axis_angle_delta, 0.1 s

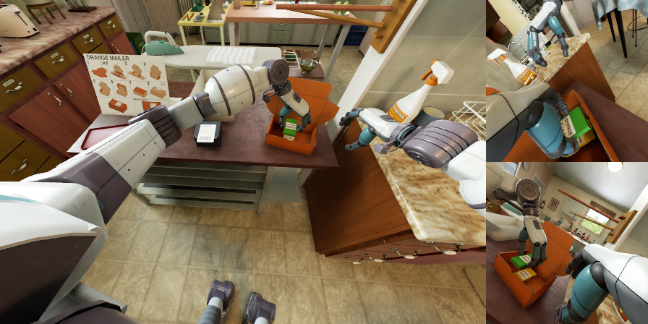R 709 -214 191, 33 21 -92, 87 31 38, 74, tips 22 10 153, 29 106 155, 6 105 155. L 781 -14 111, 10 0 -99, 1 100 0, 51, tips 22 -22 153, 30 -93 155, 6 -93 155. Base. Head 18 55. Camera 178 22 625, 55 18 -82, 31 -95 0

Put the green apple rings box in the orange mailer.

right position: 0.0 0.0 0.0; rotation: 0.85 -0.36 0.39 0.1; gripper: 7.5; thumb: 0.0 -0.1 0.0; index: 0.0 0.0 0.0; middle: 0.0 0.0 0.0
left position: 0.2 -1.0 0.0; rotation: -0.27 -0.83 -0.48 0.5; gripper: 3.6; thumb: 0.0 -1.1 -0.2; index: 0.0 0.7 -0.1; middle: 0.0 0.4 -0.1
base: 0.0 0.0 0.0
